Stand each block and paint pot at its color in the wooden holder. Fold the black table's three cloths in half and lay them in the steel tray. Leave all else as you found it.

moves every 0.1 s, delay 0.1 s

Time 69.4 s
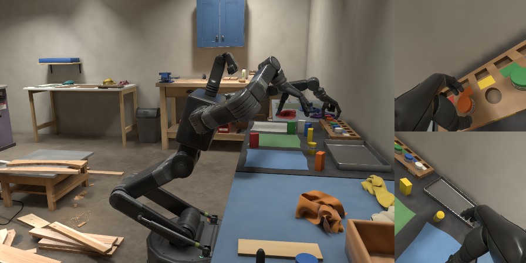C513 R600569601500600500599500484096t515488623i521606624m504606625r487607622l472604602e539550541 L692598731501600501400501507054t515488625i524419626m507419625r490460566l478461560e593563755

L499485499i499500500
hold
hold
hold
hold
hold
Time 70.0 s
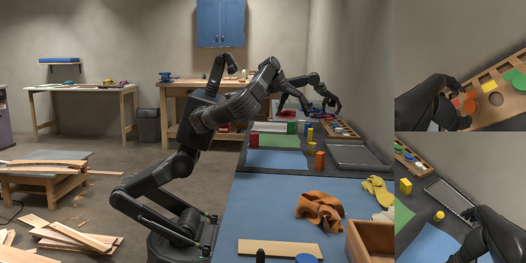C513 R600569601500600500599500484096t515488623i521606624m504606625r487607622l472604602e539550541 L692593731501600501400501507054t515488625i523419626m507419625r490460566l478461560e593561754

Ri501500500m501500500r500484501l500495502
Ri502500500r500456492l502471507
Ri502500500m502500500r502439465l506443491
Rr503455448l507443463
Rl504470455
Rl500494469
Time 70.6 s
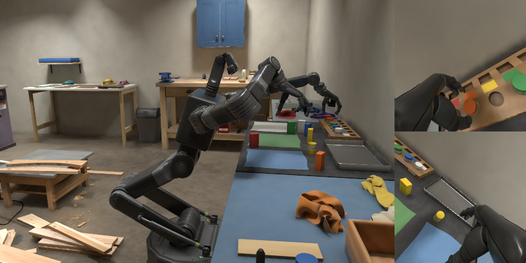C513 R600569601500600500599500484096t515488623i523605624m506606625r489542587l478545592e539550541 L692593731501600501400501507054t515488625i523419626m507419625r490460566l478461560e593561754

Rl500500491
Rt500501500i500499500m500499500r500501496l501501496 L498498500t500501500i500499500m500499500
R500500497500501499500 L494497496500501500500
R501501493500502499500i500498501m500499500 L489494491500502500500m500499500
R503503487499504498500t500502501m500497500r500500499l500500499 L481491483500504500500i500499500
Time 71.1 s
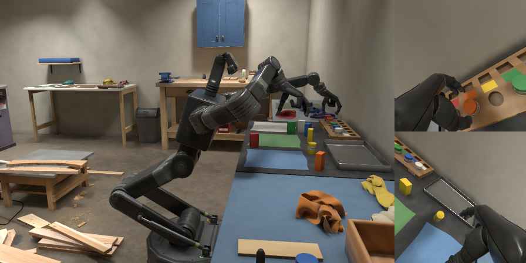C513 R600569601500600500599500484096t515489623i523604624m506606625r490540567l479539560e539550541 L691593731501600501400501507055t515488625i523418626m507418625r490460566l478461560e593561755

R505505481498506497500t500505501i500495501m500498500 L474488475499506501500t500501500m500499500
R507506477498508496500t500505501i500497500 L470489467499508501500e491493512
R508507476498509496500t500514503i500495502m500495501r500500498l500500499 L470491461500509501500
R508507475498509496500t500503500i501498500m500496500r499500500l500499500 L472495457500510501500
R508507475498509496500t500502500i501496500m500496500r500500501l500500501 L475497455500510501500
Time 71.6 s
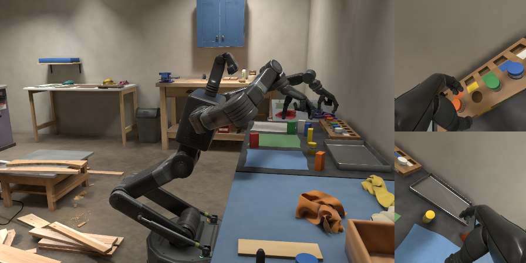C513 R603571592505600498596495474090t515496625i523600626m506602626r490540566l479539559e536553538 L681589718501600500401500517056t515489625i523418626m507417625r490460566l478461560e589559760

R508507475498508496500t500499499m500496500r500500501l500500501 L476499455499510500500
R509507475498508496500t500502499i500497499m500496499 L476499454500511500500t500501500i500499500
R508507475498509496500i500497500m500496500 L477499455500511500500e505497489
R508507475498509496500t500503500i500496500m500495500 L477498454500510500500e506495486
R508507475498509495500t500504500i500495500m500495500 L477498455499510500500e506496486
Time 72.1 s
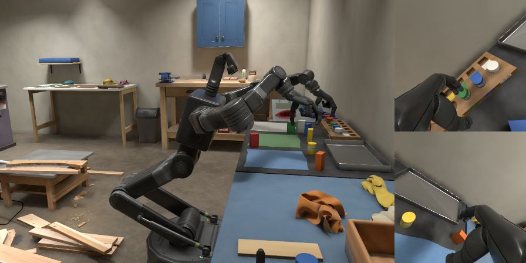C513 R608575580510599494591488461079t515500624i524594625m506595625r490540566l478539560e532557535 L670589697500600500406500534057t515489625i523417626m507417625r490460566l478461560e591558758

R508507475498508495500t500505500m500495500 L476499454499510500500e507497484
R508507476498508496500t500505500i500496500m500495500 L476499455500510501500
R508506476498509496500t500506500i500497500r500500499l501500499 L476499455500510500500m500499500
R508507476498509496500t501520499i499490500m500490499r500500497l501500498 L476499455500510500500
R509507476498509496500t500502500i500497500m500497500r500500499l501500500 L477499455499510500500
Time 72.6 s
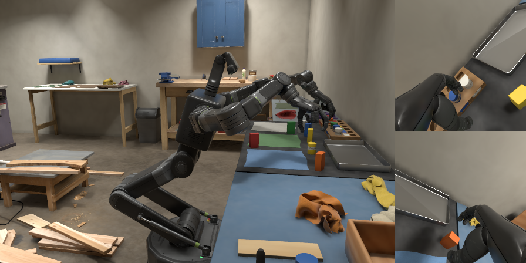C513 R613579568515598489584481449065t515507624i524587625m506587625r490540566l479539560e529560534 L659588675500600500413500548058t515490625i523417626m507417625r490460566l478461560e593556751

R508506478498508496500t500499500i500499500r500500501l500500501 L477498455500510500500e507495475
R507505480498507496500t499496500i500499500m500498500 L477499455500511500500
R504503486499505497500 L476498456500511500500
R503502491499504498500 L476499456499510500500t500501500i500499500
R501500496i500499500 L477499456499510500500
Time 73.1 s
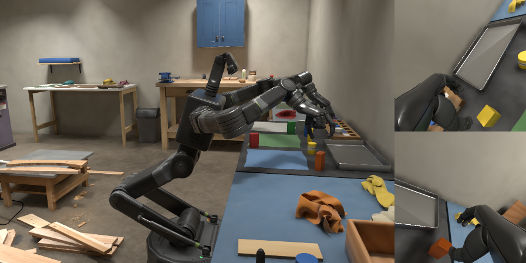C513 R617582558520597485576475440053t515513624i523581625m506581625r490540566l479539560e528563533 L649588653500600501422500563058t515490625i523417626m507416625r490460566l478461560e597555739

L477499456499510500500e505499468
L477498456500510500500e503497467
Re500497501 L477498456500510500500m500499500e502497465
L477499456500510500500e501499464
L477499456499510500500e500500463
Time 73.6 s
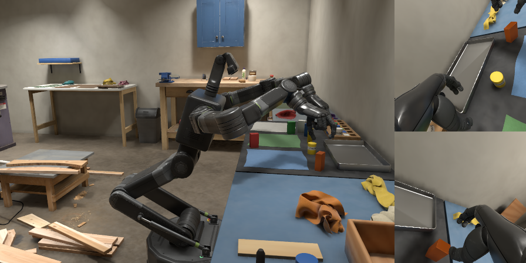C513 R617583556520597484575474439052t515513624i523581626m506580625r490540566l479539560e528563532 L638588632500600500433500575059t515490625i523416626m507416625r490460566l478461560e599554724

L476500456499510500500
L477502457499510500500
L481514465500508500500
L487529477500505500500
L494539490500503500500
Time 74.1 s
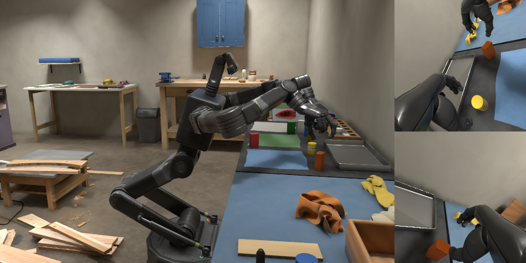C513 R617583556520597484575474439052t515513624i523581626m506580625r490540566l479539560e528562533 L628590611500600500446500584060t515490625i523416626m507416625r490460566l478461560e599555708

L497539497e504518499
L499530501
L499519501
L499509501
hold
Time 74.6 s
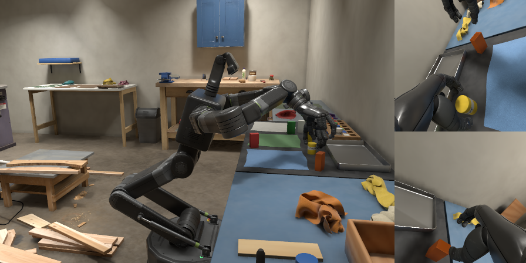C513 R617583556520597484575474439052t515513624i523581626m506580625r490540566l479539560e528562533 L627606608500600500448500586060t515490625i523416626m507416625r490460566l478461560e600562706

hold
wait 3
R499498502 L499499502
R499497503
hold
hold
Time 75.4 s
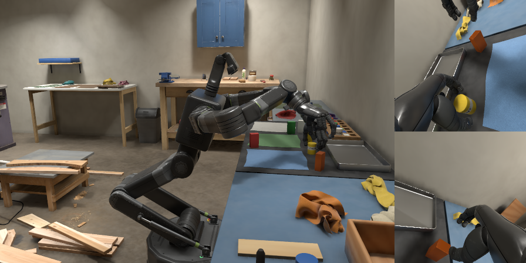C513 R617582557520597484575474439052t515513624i523581626m506580625r490540566l479539560e528562533 L627607608500600500448500586060t515490625i523416626m507416625r490460566l478461560e600563707

hold
Lt500499500i500501500m500502501
Lt500496500i500504500m500505501
Lm500505500
Lt500496500i500504500m500506500
Lt500496500i500505500m500506500
Lt500496500i500505500m500506500
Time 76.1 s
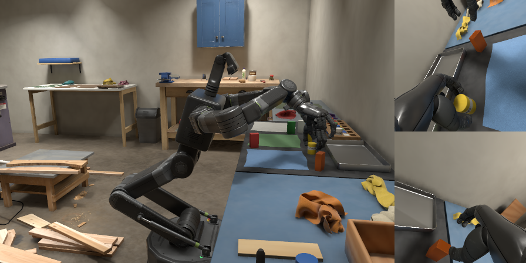C513 R617582557520597484575474439052t515513624i523581626m506580625r490540566l479539560e528562533 L627607608500600500448500586050t515486625i523421626m507422626r490460566l478461560e600563707

Lt500496500i500506500m500506500
Lt500496500i500506500m500506500
Lt499496500i500506500m500506500
Lt499495500i500506500m500506500
Lt500495500i500506500m500506500
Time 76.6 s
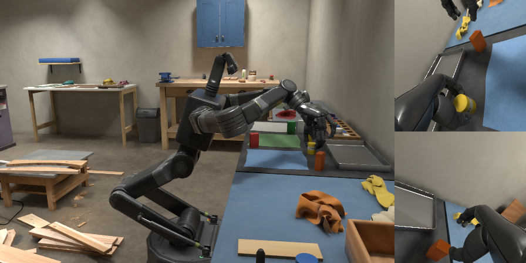C513 R617582557520597484575474439052t515513624i523581626m506580625r490540566l479539560e528562533 L627607608500600500448500586035t515481625i523429626m507431626r490460566l478461560e600563707

Lt500499500i500506500m500501500
Lt501492499i500504499m500504498r500500499
Lt501483496i499506497m499507496r500500497l501500498
Lt502480495i499507497m499508496
Lt501483496m500507498r500500497l501499497
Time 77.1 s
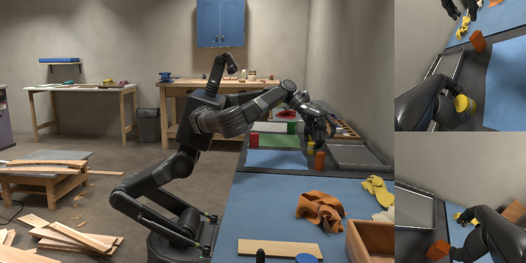C513 R617582557520597484575474439052t515513624i523581626m506580625r490540566l479539560e528562533 L627607608500600500448500586029t515478625i524433625m506435625r490460564l479461558e600563707

Lt501485496r500500497
Li499508498r500500497l501500498
Lm499508497r500500497l500500498
hold
Lt501485497r500500497l500500498
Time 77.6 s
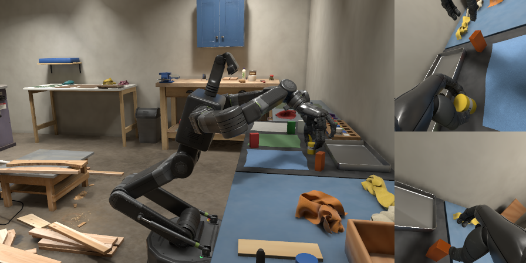C513 R617582557520597484575474439052t515513624i523581626m506580625r490540566l479539560e528562533 L627607608500600500448500586029t515478624i524433625m506434625r490460560l479460555e600563707

hold
L499495502r500499498l500499498
L499488502
L499478501500499499500
L499465501500498499500r499499499l500499499
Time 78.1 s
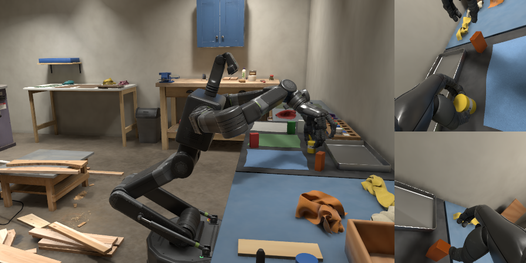C513 R617582557520597484575474439052t515513624i523581626m506580625r490540566l479539560e528562533 L627605608500600500448500586029t515478624i524433625m506435625r491459557l479459552e600562707

L500456503500497500500
L503452508500496500500e494478498
L508457517500495500500t501482496i498509498m500508497r500498499e495479506
R499499501 L516470530500493500500t501480495i498510497m500509496e498485518
L522485541500491500500t501478494i498511497m500510496e501493529
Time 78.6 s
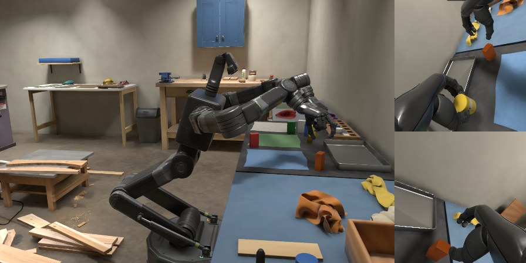C513 R617582556520597484575474439052t515513624i523581626m506580625r490540566l479539560e528562533 L630585613500600500442500582029t515477624i523433625m506435625r490457556l478458551e598552709

L525495546500490500500e503500532
L525499546500490500500i499511497e502502533
L525499546500490500500e501503532
L525499546500490500500e499502532
L525498546500490500500e498502530
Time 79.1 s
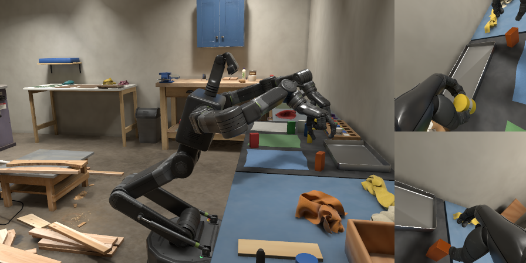C513 R617582557520597484575474439052t515513624i523581626m506580625r490540566l479539560e528562533 L642584635500600500430500571028t515477624i524433625m506435625r490457556l478458551e598552725

L525499547500490500500
L525500547500490500500
L525500547500490500500
L525499546500490500500
L525499546500490500500e495503522
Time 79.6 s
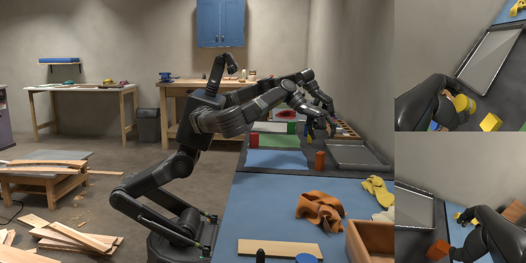C513 R617582557520597484575474439052t515513624i523581626m506580625r490540566l479539560e528562533 L654584656500600500419500559028t515477624i524433625m506435625r490457556l478458551e597554739

L525499546500490500500e495500519
L525499547501490500500
L525499547501490500500
L525499546500490500500
L525499546500490499500
